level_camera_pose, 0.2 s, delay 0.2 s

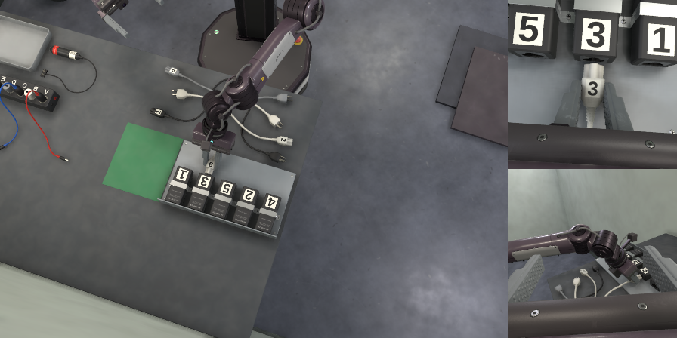R -312 1008 675, 73 7 -68, -68 6 -73, 110. L -167 1302 381, -16 87 -47, -95 0 32, 23. Camera 2158, -3 96 27, 100 3 0
R422752419573507432432506427110 L458825345484587453405500532023

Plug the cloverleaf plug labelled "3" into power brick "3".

L458825343484586452405500532000
